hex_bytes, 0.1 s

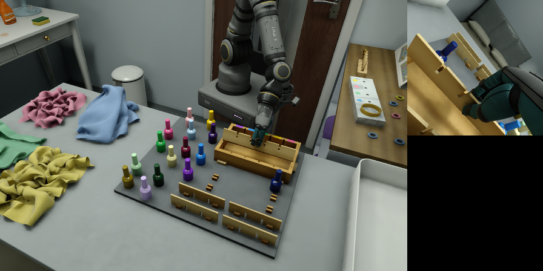R 172 570 661, -14 98 -15, -40 -19 -89, 1, tips 13 34 105, 18 47 105, 3 47 105. Base. Camera 1439, 1 64 77, 100 -1 0

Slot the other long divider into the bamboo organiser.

8057FE814800800800FFF800800800800800800800800800800800800
